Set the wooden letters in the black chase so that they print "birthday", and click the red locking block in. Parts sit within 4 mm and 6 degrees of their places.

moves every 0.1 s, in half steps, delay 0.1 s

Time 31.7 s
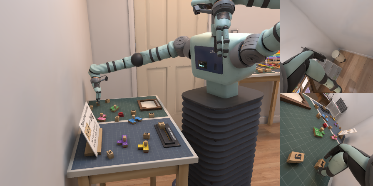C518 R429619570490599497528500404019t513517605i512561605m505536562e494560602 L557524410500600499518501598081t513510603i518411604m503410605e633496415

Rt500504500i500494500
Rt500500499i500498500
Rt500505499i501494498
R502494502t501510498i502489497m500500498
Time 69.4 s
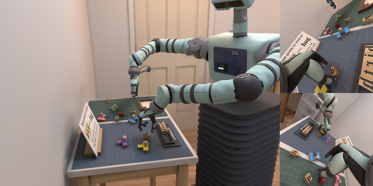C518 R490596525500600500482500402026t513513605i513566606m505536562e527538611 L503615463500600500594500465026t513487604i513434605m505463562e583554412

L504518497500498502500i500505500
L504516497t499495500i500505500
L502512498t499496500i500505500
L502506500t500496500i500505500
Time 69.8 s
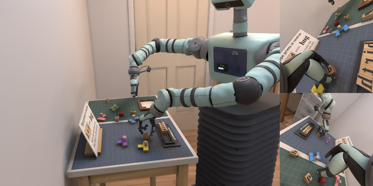C518 R490596525500600500482500402026t513513605i513566606m505536562e527538611 L503619463500600500594500465019t513483605i513439605m505463562e583557413

Lt500496500i500505500
Lt500495500i500505500
Lt500497499i500503499
Lt501492498i501508498m500500498
L504484499t501487496i502513496m500500497
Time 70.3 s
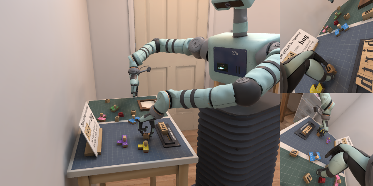C518 R490596525500600500482500402026t513513605i513566606m505536562e527538611 L503620463500600500594500465014t512479605i513443606m505463562e583558413

L506468499500498500500
L514450499500490500500t501486497i502514496m500500497
L531444501500478500500t501487497
L560460503500460498500m500500497
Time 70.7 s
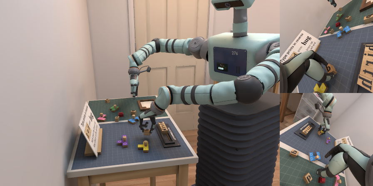C518 R490596525500600500482500402026t513513605i513566606m505536562e527538611 L505612463500600500596500471012t513478604i513444605m505463559e584552410

L582480503500448500500
L580494502500450502500
L565504502500460500500m500500498
L541512503500476498500e502508500
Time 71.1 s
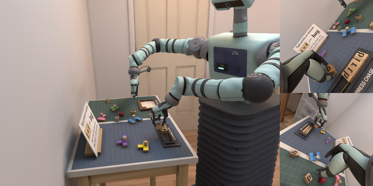C518 R490596525500600500482500402026t513513605i513566606m505536562e527538611 L519609463499600500600501502012t513478604i513444605m505463556e588553406

L521516502500490498500e498506502
L508510501m500500498
hold
L504498499500500500500
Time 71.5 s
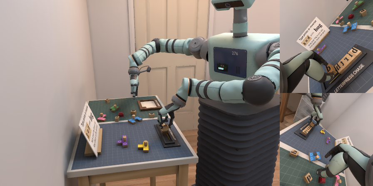C518 R490596525500600500482500402026t513513605i513566606m505536562e527538611 L524612464500600500599500513012t513478604i513444605m505463555e588554405

Lm500499499
hold
hold
L503496495500498500500
L505498493500498502500
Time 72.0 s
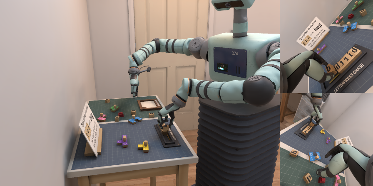C518 R490596525500600500482500402026t513513605i513566606m505536562e527538611 L524612464500600500599500513013t513478604i513444605m505462553e588554405

L507506495500498510500
L508514499497500519500
L508516501496500521500
L506512501497500519500
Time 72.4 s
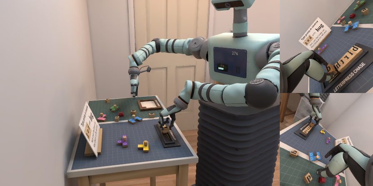C518 R490596525500600500482500402026t513513605i513566606m505536562e527538611 L525614463493600499599507514013t513478604i513444605m505462553e591557404

L506508501
L506506501
L506502501
L506502501
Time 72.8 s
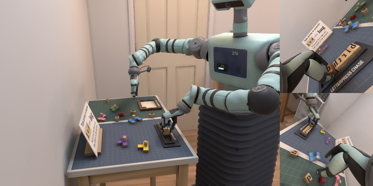C518 R490596525500600500482500402026t513513605i513566606m505536562e527538611 L525617463485599498598515514013t513478604i513444605m505462553e593562404

L502502500501500494500
L500504502502500487500
L496504503503500481500
L495504505504500479500
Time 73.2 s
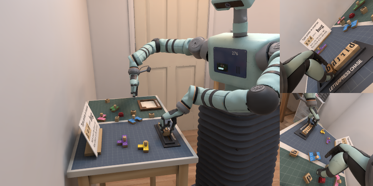C518 R490596525500600500482500402026t513513605i513566606m505536562e527538611 L525618463489599498598511514012t513478604i513443605m505462553e592561405

L499502504503500485500
L500500502
hold
hold
